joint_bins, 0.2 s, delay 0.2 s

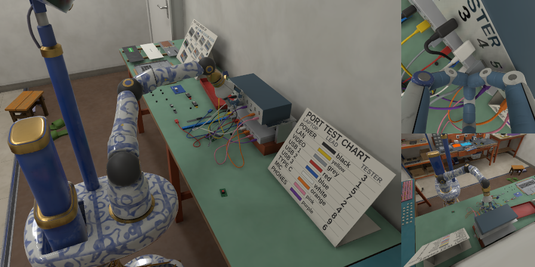R joints -79 70 -91 81 70 60 63, 614 322 975, 55 -2 -83, 35 -90 25, 0, tips 0 -7 134, 6 4 131, -7 6 134. Torso joints 474. Base. Camera 27 -838 1722, 27 77 -57, 94 -35 -3

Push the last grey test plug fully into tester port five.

129 128 129 127 128 128 129 32 128 128 128 128 128 128 128 128 128 128 128 128 128
